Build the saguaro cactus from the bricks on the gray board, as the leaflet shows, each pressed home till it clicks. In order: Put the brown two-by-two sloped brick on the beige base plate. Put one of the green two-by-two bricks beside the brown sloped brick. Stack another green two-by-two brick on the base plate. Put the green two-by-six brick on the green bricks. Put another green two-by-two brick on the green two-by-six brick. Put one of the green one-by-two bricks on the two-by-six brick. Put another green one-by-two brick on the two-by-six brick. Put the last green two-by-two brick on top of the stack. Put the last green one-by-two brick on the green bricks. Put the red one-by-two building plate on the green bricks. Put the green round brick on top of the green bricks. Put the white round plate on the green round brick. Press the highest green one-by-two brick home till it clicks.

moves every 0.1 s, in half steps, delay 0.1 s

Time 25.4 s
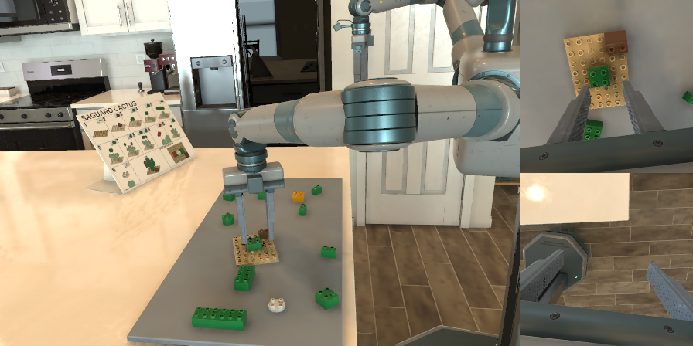C520 R590567657500600500536500593128e674491671 L493619466500600500599500516049e545537399

L580486385500474500500
L580492383500474500500
L580498383500472498500
L580500385500474498500
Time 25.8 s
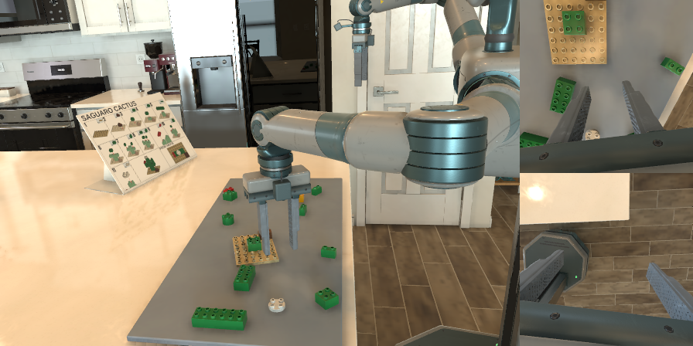C520 R590566657500600500536500593128e674491671 L506617447499600500595501530049e563547383

L578504389500474498500
L573506396498474498500
L563508409498474498500
L551510425498476498500
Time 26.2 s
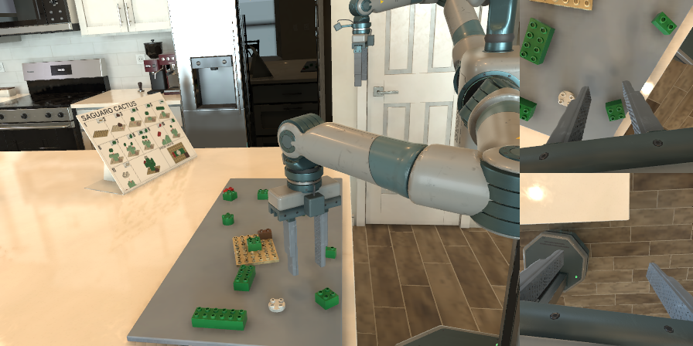C520 R590566657500600500536500593128e674491671 L518618429499600501590500544049e582559373

L538510447498482498500
L526510464498488498500
L516506482
hold
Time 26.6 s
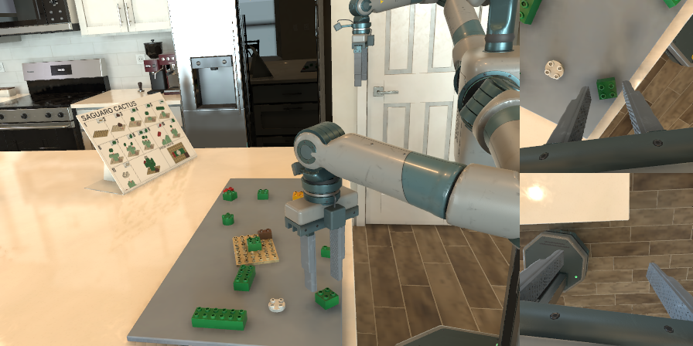C520 R590566657500600500536500593128e674491671 L523620422500600500586500551049e589564371

hold
hold
L504512498
L503526496502500502500
L503536496
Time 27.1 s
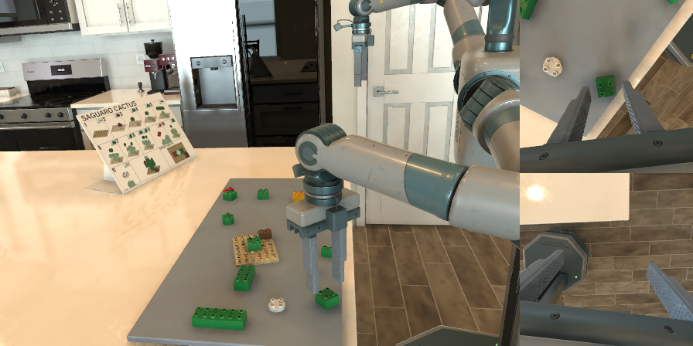C520 R590566657500600500536500593128e674491671 L523621422500600499586500552049e590564371

L503536496
L502528498500500500500
L502518500
hold
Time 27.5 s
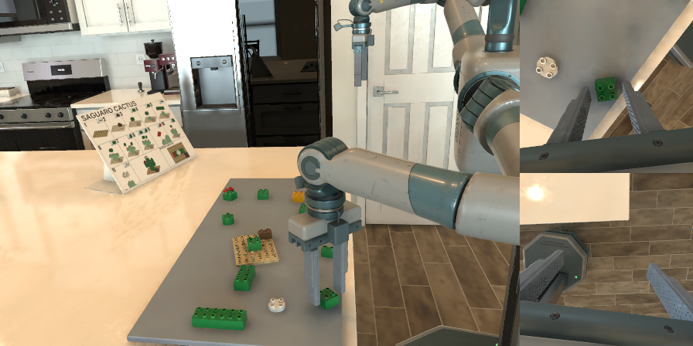C520 R590566657500600500536500593128e674491671 L523627421500600500586500552049e591565370

hold
hold
L502498500500500500460
L502498500500500500460
